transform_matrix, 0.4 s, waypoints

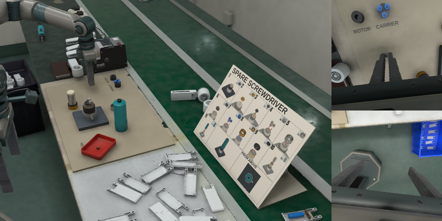R 408 -308 237, 0 0 -100, 0 -100 0, 128. L 610 429 49, 0 0 -100, 17 -98 0, 10. Base. Camera 651 -1083 897, 16 81 -56, 98 -19 0
right matrix: 1.000 -0.001 -0.002 0.408 -0.001 -1.000 -0.002 -0.308 -0.002 0.002 -1.000 0.237; gripper: 0.128
left matrix: 0.985 0.174 0.000 0.610 0.174 -0.985 -0.004 0.429 -0.001 0.004 -1.000 0.049; gripper: 0.010
base: 0.000 0.000 0.000

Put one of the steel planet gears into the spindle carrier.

left matrix: 0.981 0.193 -0.006 0.598 0.193 -0.981 -0.003 0.319 -0.007 0.001 -1.000 0.130; gripper: 0.008
